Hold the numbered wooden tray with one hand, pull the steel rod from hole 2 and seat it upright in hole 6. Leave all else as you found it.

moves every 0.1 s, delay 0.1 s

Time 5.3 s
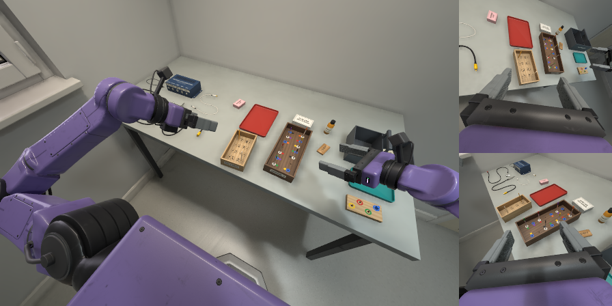C552 R579602330447548570579496562094e633560213 L484585348567563540568472432094e383587285

hold
R495501502499499499500 L502502501500499501500
R486502505497497497500 L504506503499497503500
R473504510494494494500 L507514504497496506500
R461507515492491491460 L510521506496494509460
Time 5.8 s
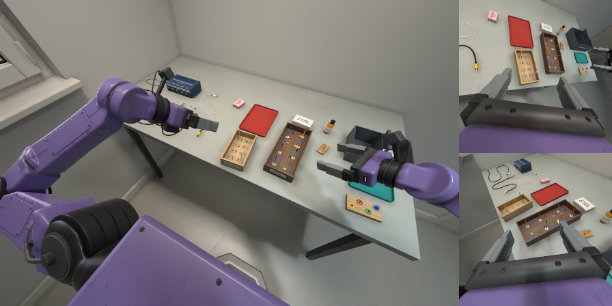C552 R576602331447550568577496564094e632558217 L485587349564565541570473434094e383585287

R449509519491489490460 L511528508495492511460
R441510523490489489462 L512533508495492512462
R435512525490488489500 L512537508495491513500
R432513525490488488500e459473570 L512539507496492513500
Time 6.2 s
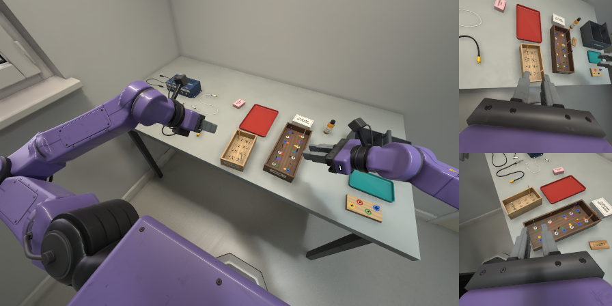C552 R561605337445561557569494572026e628552229 L488595351554573542577477440026e384579293

R431514526490488488500e452478569 L511540507496491512500
R432516525490489488500e447485566 L510540506496491512500
R432519525490489489500e443494563 L509540505495491512500
R433523524490489489500e439502560 L509540505495492512500
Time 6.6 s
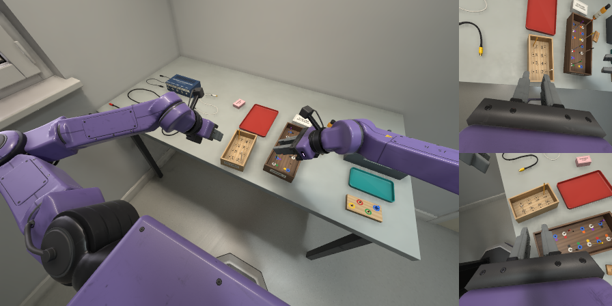C552 R538610345448575541557495582026e610544256 L492609353538583542586487450026e391568306

R439525523490488489500e437508554 L508538505495492512500
R447527520490488489500 L506535504495492513500
R457526515491489490500 L505529503496492511500
R468523510492491492500 L503522502497493510500
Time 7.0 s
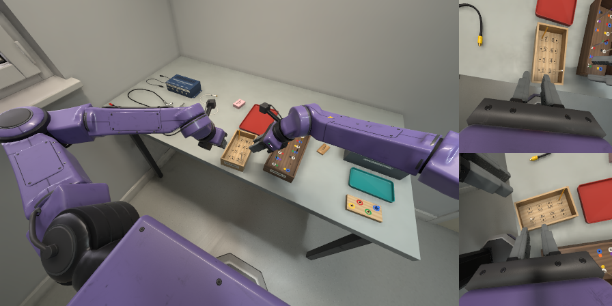C552 R520619352454585526546498589026e591548271 L494620355523589540591496458026e400562316

R479517506495494494500 L503515500
L501508500499497504500
hold
hold
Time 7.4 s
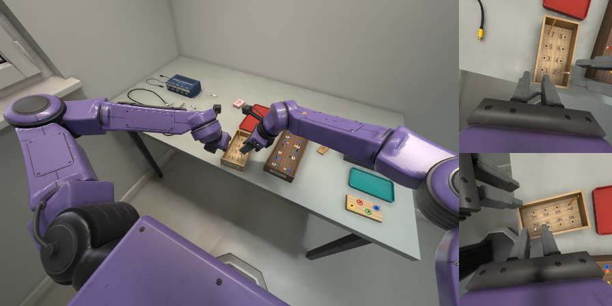C552 R515623353457588519541500591026e583551275 L494624355516591539593500462026e404560319

hold
R499502500 L501502500
R496507501 L503511505
R493514502 L506522509
R493521502 L506532510
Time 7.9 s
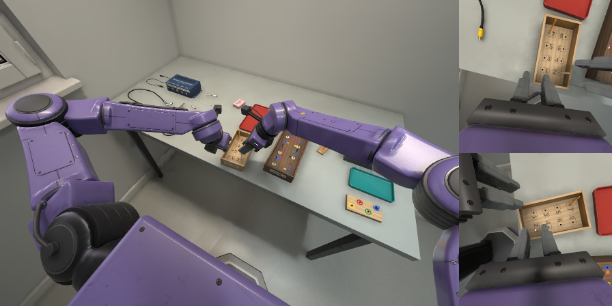C552 R515624354457588519541500591026e582551276 L495625355515591539593500463026e405559320

R495525502 L505536508
R497523501 L503532504
R498518500 L501525501500500500491
R499512500 L500516500
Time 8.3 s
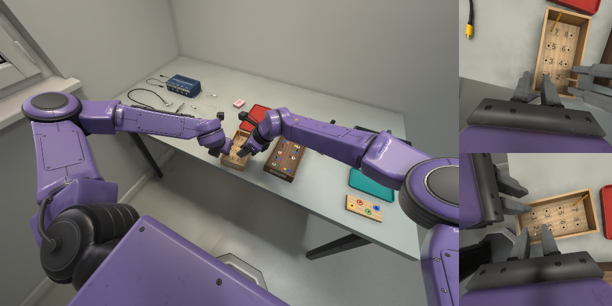C552 R513630354457588519541500591026e581555277 L496635358515591539593500463026e409561323

R500507500 L500510500
hold
hold
hold
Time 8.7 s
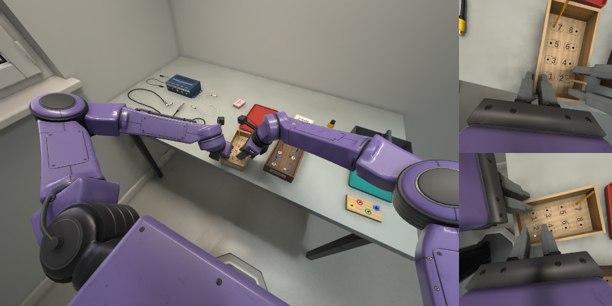C552 R513634354457588519541500591026e580557278 L496640358515591539593500463017e410562324

R500500500500500500474 L500500499500500500483
hold
hold
R500500500
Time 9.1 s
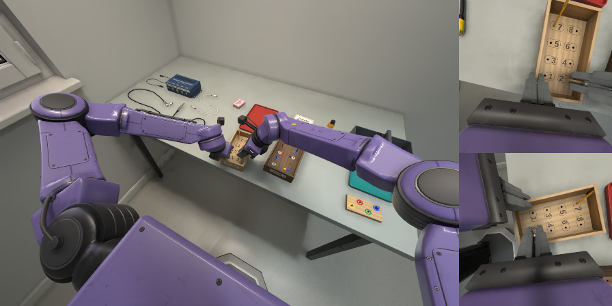C552 R513634354457588519541500591003e580557278 L496640358515591539593500463005e410562324

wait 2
R500497500 L500500500
R500493500 L500501500
R500487500
R500483501
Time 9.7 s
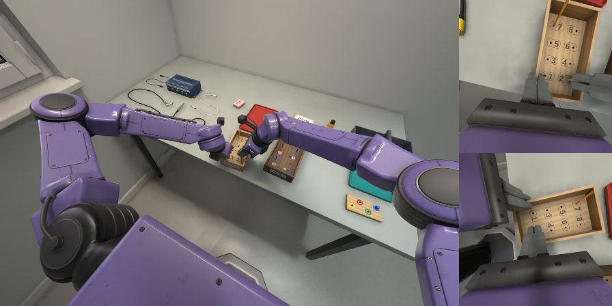C552 R513633354457588519541500591002e580557278 L496640358515591539593500463006e410562324

R503484508
R507487516
R512492527
R515496535
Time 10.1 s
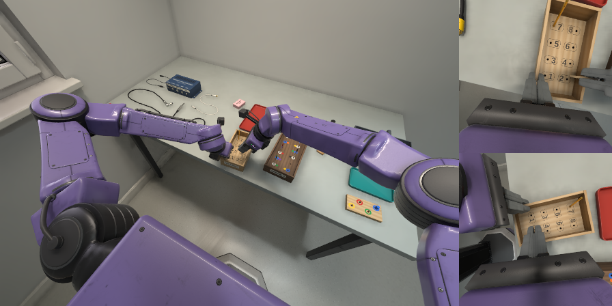C552 R514628357457588519541500591002e580556278 L496640358515591539593500463006e410562324

R515501537
R514506534
R511508525
R507509516
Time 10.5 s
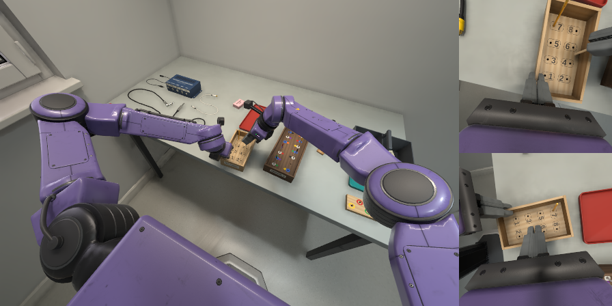C552 R518628368457588519541500591002e572563280 L496640358515591539593500463006e410562324

hold
hold
hold
hold
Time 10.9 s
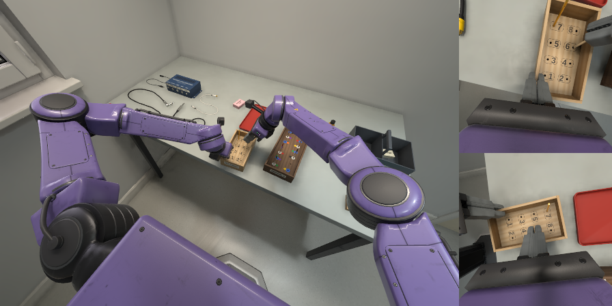C552 R519630371457588520541500591002e567567281 L496640358515591539593500463006e410562324

hold
R500501500
R500502500
R500503500
R501505501
R501506501
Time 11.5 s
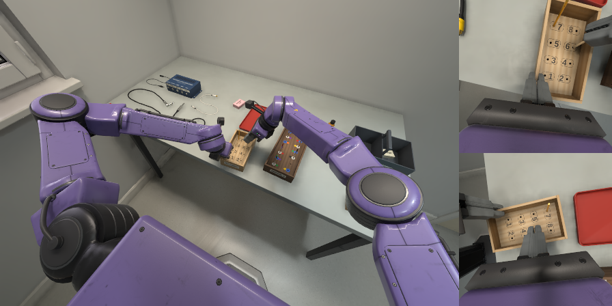C552 R519631371457588519541500591002e567568281 L496640358515591539593500463006e410562324

R500507500
R500508500
R500508500
R500506500
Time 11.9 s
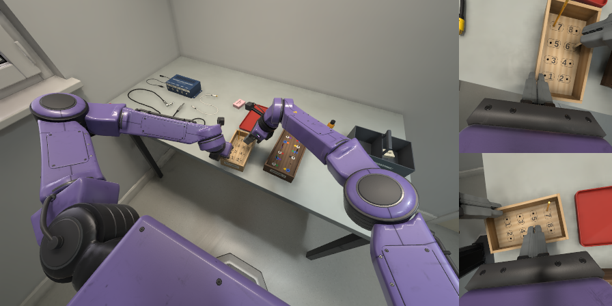C552 R519633371457588519541500591002e567569281 L496640358515591539593500463006e410562324

hold
hold
hold
R501502501500500500524 L501501500500501500521
hold
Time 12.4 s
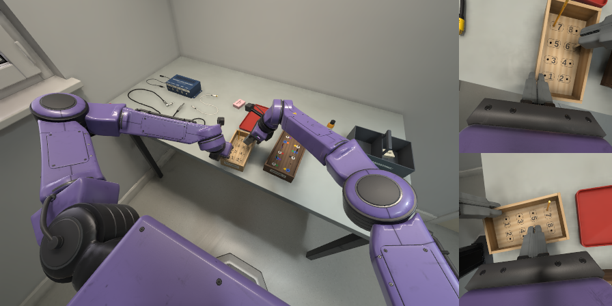C552 R519634371457588520541500591002e567570281 L496640358515591539593500463006e410562325

hold
R500499500 L500499500500500500500
hold
hold
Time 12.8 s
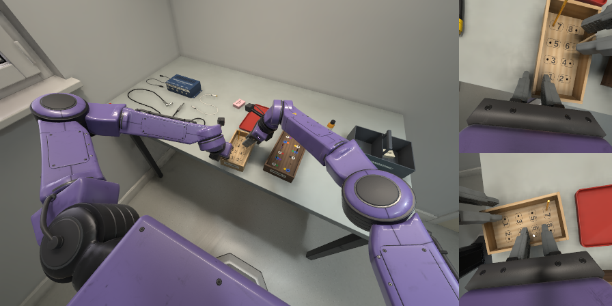C552 R519634371457588520541500591026e567570281 L496640358516591539592500462027e410562324

R500494499 L500494500
R501486499 L500484500
R505472498 L497469500
R511459494 L493453500
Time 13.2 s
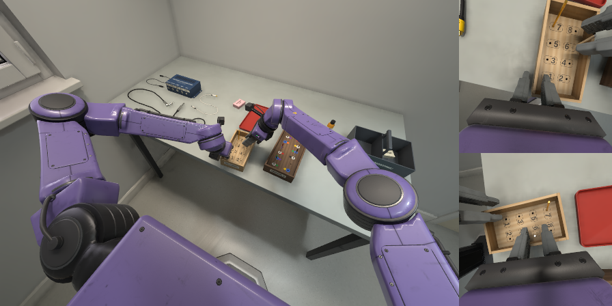C552 R520632371457588520541500591026e568567281 L496637358516591539593500462027e408561323

R520453489e529463492 L481446501
R532455484e538460487 L467449504
R539463480499500500534 L456460506500500500534
R540474479 L452472508
